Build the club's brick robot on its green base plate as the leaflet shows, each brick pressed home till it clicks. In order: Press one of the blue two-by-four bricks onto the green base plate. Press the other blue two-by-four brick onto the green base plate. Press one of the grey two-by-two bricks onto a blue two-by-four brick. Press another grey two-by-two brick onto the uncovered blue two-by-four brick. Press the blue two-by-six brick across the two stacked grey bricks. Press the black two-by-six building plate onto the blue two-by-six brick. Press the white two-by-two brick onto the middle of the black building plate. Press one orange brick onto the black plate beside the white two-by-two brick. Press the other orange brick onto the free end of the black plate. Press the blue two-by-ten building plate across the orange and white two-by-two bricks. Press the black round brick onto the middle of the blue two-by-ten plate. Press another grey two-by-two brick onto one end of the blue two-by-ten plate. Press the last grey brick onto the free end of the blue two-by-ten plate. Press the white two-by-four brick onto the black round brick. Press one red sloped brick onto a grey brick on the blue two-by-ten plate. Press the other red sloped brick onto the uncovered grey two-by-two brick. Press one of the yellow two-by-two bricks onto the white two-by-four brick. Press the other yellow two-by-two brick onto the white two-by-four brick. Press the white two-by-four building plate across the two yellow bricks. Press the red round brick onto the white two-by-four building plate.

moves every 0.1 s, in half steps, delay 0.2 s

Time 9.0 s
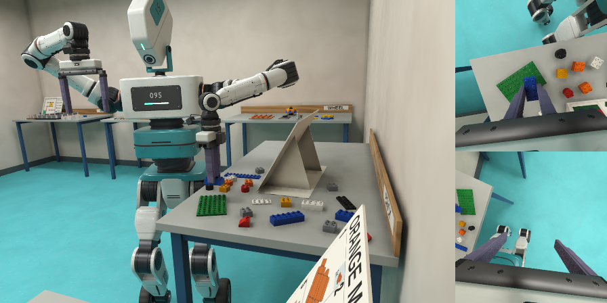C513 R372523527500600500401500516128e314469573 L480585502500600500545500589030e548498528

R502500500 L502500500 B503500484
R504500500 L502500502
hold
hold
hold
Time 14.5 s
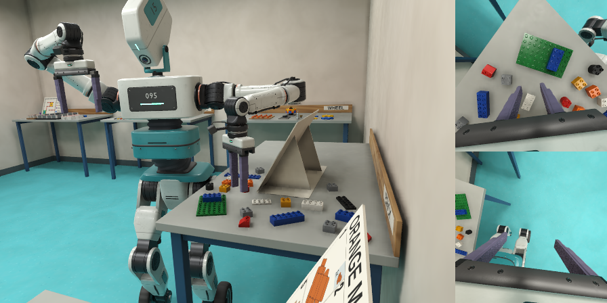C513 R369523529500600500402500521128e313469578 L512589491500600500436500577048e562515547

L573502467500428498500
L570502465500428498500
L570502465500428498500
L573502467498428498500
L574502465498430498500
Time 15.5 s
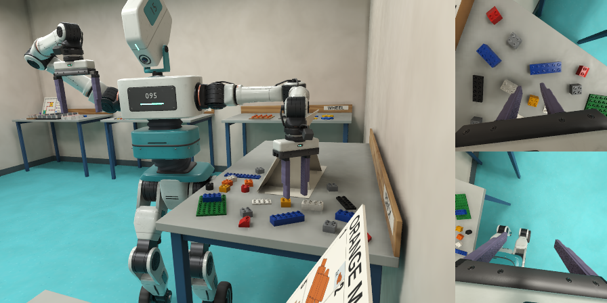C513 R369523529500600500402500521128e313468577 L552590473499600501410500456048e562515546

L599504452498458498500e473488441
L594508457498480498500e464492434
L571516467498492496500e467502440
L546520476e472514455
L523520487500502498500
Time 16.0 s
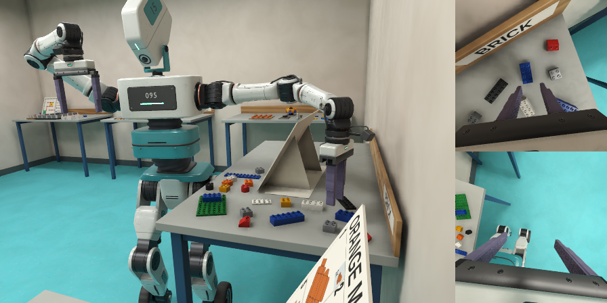C513 R369523529500600500402500521128e313469577 L580592460499600500436500423048e553512530

L508516497
L502508500
hold
hold
L498518498
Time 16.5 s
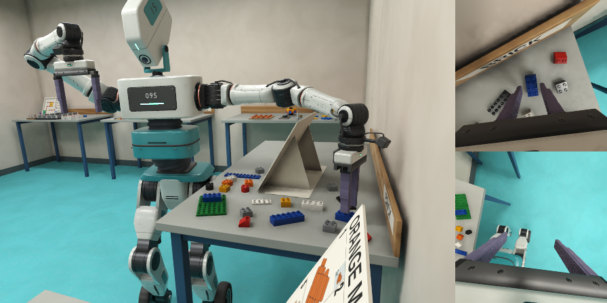C513 R369523529500600500402500521128e313469577 L583596459500600500436500423048e551514526

L498534496
L498532496500502500500
L500520498
L500508500
hold
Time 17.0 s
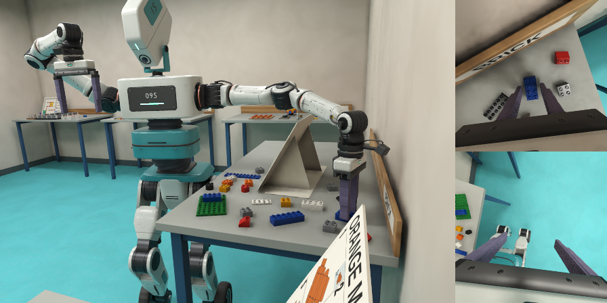C513 R369523529500600500402500521128e313469577 L582602459500600500435500424048e549517524

hold
L500500500500500500460
L500500500500500500460
L500500500500500500460
hold
L500500500500500500460
L500500500500500500490
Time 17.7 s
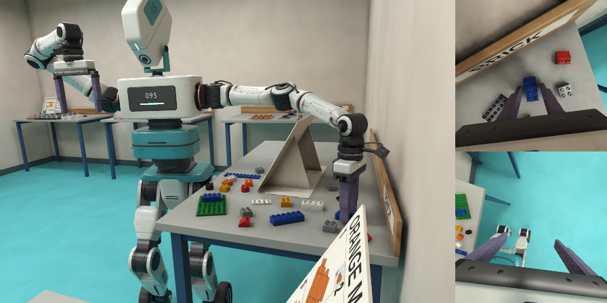C513 R369523529500600500402500521128e313469577 L582602459500600500435500424031e549517524

L500500500500500500490
L500500500500500500490
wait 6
L492472503
L481448506500502500500
L456450515500518500500
L432468522500534500500
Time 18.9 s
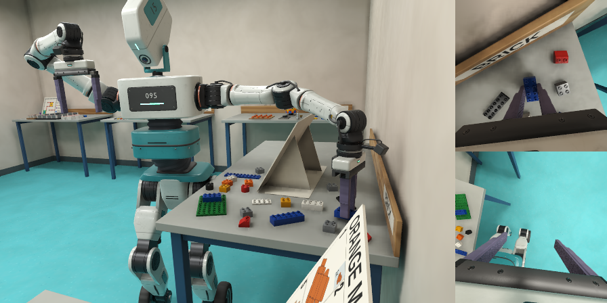C513 R369523529500600500402500521128e313469577 L579595459500600500433500426030e552514527

L420478526500546502500
L411488529502560502500
L405496528502572502500
L407500527502576502500
L413502527500578502500
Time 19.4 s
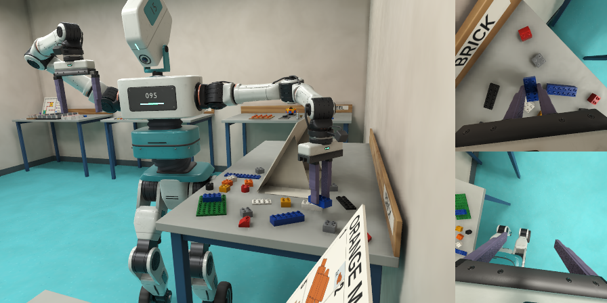C513 R369523529500600500402500521128e313469577 L558591466501600500406501465030e559513540

L418502526500578502500
L422502525502576502500
L422500523502576502500e496494497
L422500523500576502500e495490495
L422500523500576502500
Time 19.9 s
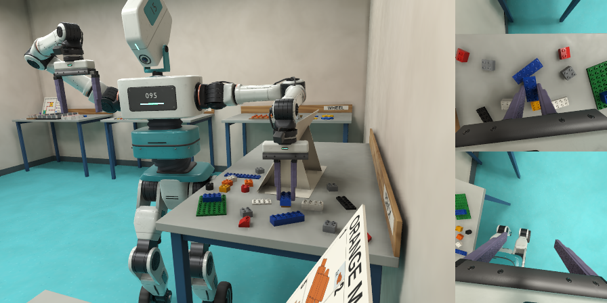C513 R369523529500600500402500521128e313469577 L536591473500600500407500538030e560513543

L420502526500576500500
L417502526502576500500
L411500527502576502500
L403500530500576502500
L395502533500570502500
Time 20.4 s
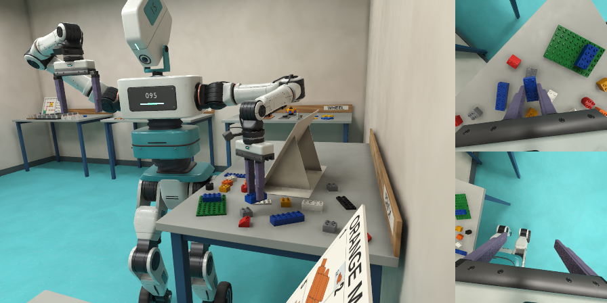C513 R369523529500600500402500521128e313469577 L512591479500600500457500590030e558511538

L387504536500552502500e461478442
L393508533500534502500e452474439
L418516524500516502500e460486450
L450524516
L479524507
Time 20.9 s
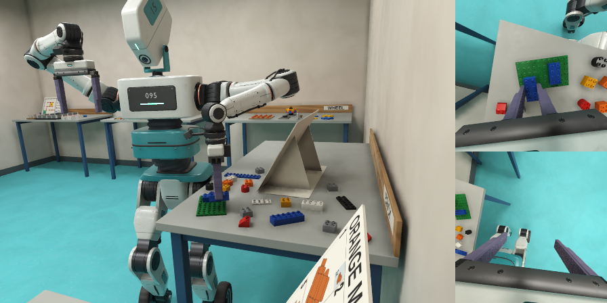C513 R369523529500600500402500521128e313469577 L483594488500600500499500600030e548506523

L494520503
L500514500
L502508500
hold
hold
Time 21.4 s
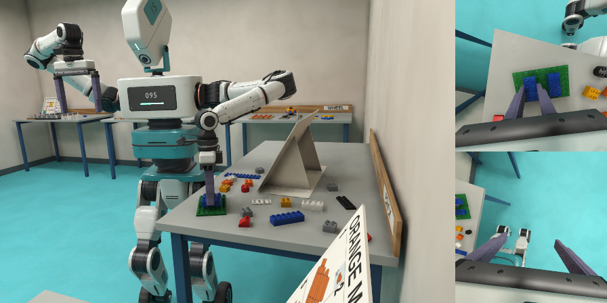C513 R369523529500600500402500521128e313469577 L482598489499600500499500600030e546508521

L500500498
hold
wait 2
L500506502
L500510502
L500508502
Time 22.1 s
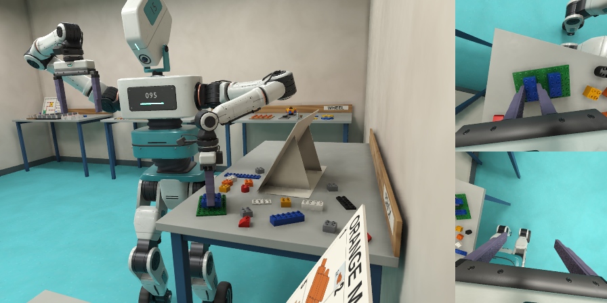C513 R369523529500600500402500521128e313469577 L482598488499600500499500600030e546508521

hold
L502502500
hold
L500502498
L498504498
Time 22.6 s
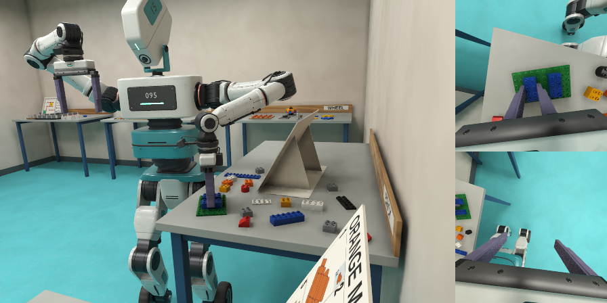C513 R369523529500600500402500521128e313469577 L482599489499600500499500600030e546508521

L498518498
L500530500
L500530500
hold
hold
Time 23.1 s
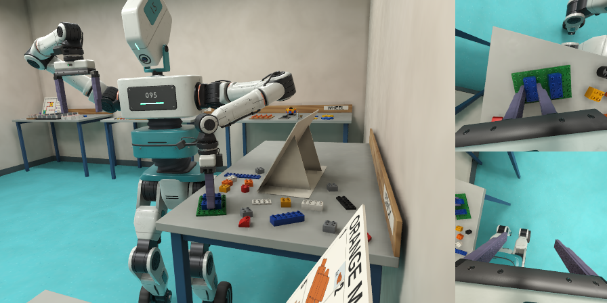C513 R369523530500600500402500521128e313468577 L482600489500600500499500600031e546508520

hold
L500512500
L500502500500500500518
L500500500
hold
hold
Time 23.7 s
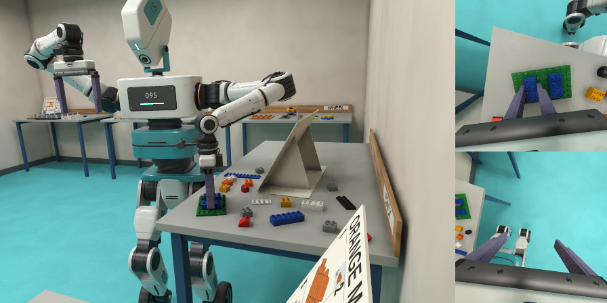C513 R369523529500600500402500521128e313469577 L482600489500600500499500600030e546509520

hold
hold
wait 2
L506474497
L515450492500498500500
L546450476500488500500
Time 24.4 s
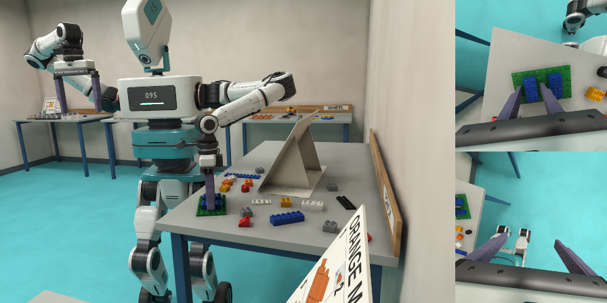C513 R369523529500600500402500521128e313469577 L482598488500600500499500600048e546508521

L580462458502478500500
L597480448502468500500e531500543
L602494443500460500500
L602498443500454498500
L602502445500450498500
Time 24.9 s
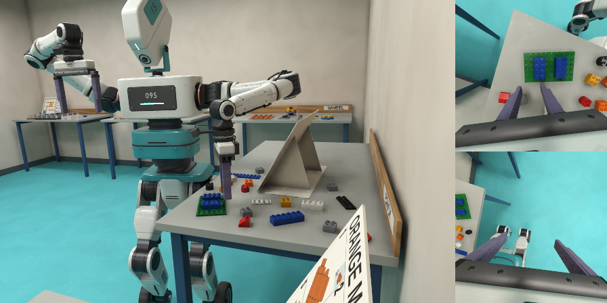C513 R369523529500600500402500521128e313469577 L500590479499600500479500598048e554508531

L604504445500448498500
L604504443500448498500
L602502443500450498500
L602502443498452498500e487492479
L602504443498456498500
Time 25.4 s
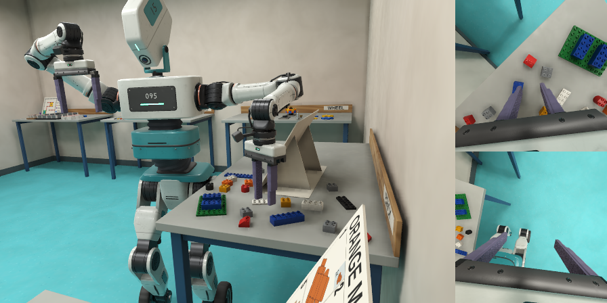C513 R369523529500600500402500521128e313469578 L532590462499600501433499574048e555510532

L602504443498464498500
L593506449500476498500
L583508452500486496500
L564514462
L543522473498498498500
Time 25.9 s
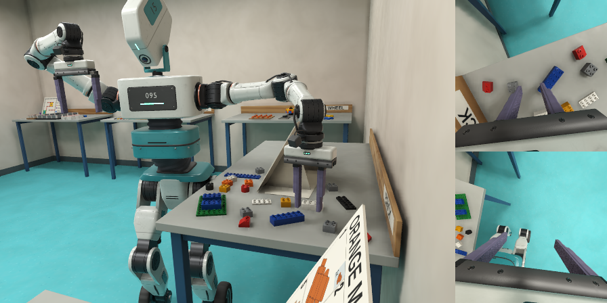C513 R369523529500600500402500521128e313469577 L559591449499600501414499551048e547511521

L522522483
L507518493
L502510498500502498500
hold
hold
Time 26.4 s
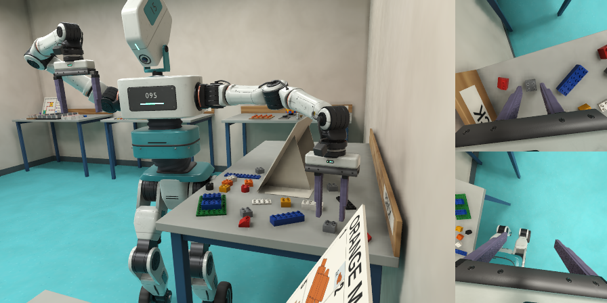C513 R369523529500600500402500521128e313469577 L565596445500600500413500550048e541515515

L500502500
L500518500
L500532500
L498530498
L500518498
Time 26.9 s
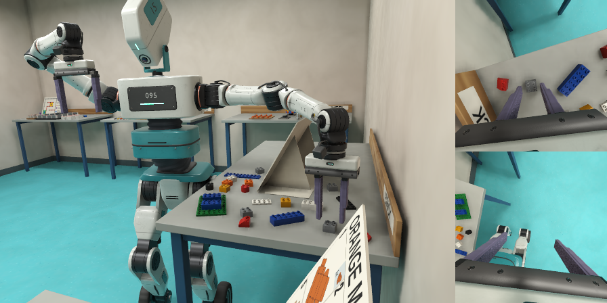C513 R369523529500600500402500521128e313469577 L565598445500600500414500550048e540517514

L500508500
hold
hold
L500500500500500500460
L500500500500500500460
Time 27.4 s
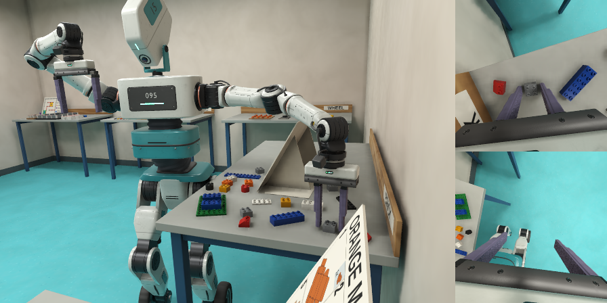C513 R369523529500600500402500521128e313469577 L565602445500600500414500550048e540519514

L500500500500500500460
hold
L500500500500500500460
L500500500500500500469
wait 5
L496476502
L487452508
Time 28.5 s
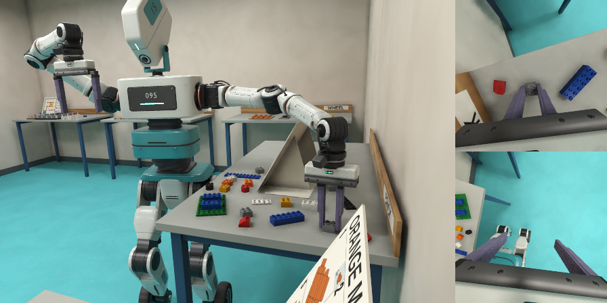C513 R369523529500600500402500521128e313469577 L565602445500600500414500550030e540519514

L466450520500496500500
L444462533500492500500
L426472541500488502500
L409480549502482502500
L398488555502478502500e527490539
